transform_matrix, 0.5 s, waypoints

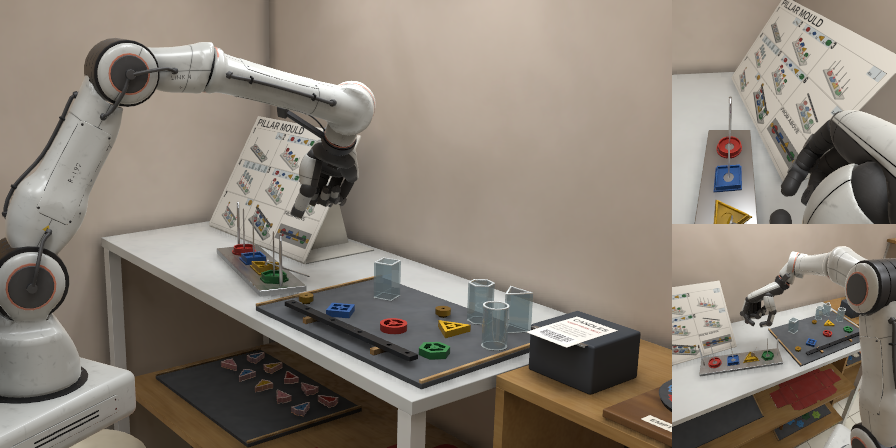R 613 -152 932, -17 34 -92, 91 41 -2, 6, tips 24 47 155, 25 87 157, 9 62 105, -14 57 94, -30 55 84. Base. Camera -880 -1125 1350, 84 49 -24, 51 -86 0
matrix: -0.370 0.913 -0.171 0.613 0.848 0.407 0.340 -0.152 0.380 -0.019 -0.925 0.932; gripper: 0.006; thumb: 0.024 0.047 0.155; index: 0.025 0.087 0.157; middle: 0.009 0.062 0.105; ring: -0.014 0.057 0.094; little: -0.030 0.055 0.084
base: 0.000 0.000 0.000

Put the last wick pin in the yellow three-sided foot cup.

matrix: -0.509 0.810 -0.291 0.632 0.703 0.586 0.404 -0.153 0.498 0.001 -0.867 0.848; index: 0.026 0.087 0.157; middle: 0.008 0.062 0.105; little: -0.030 0.056 0.084
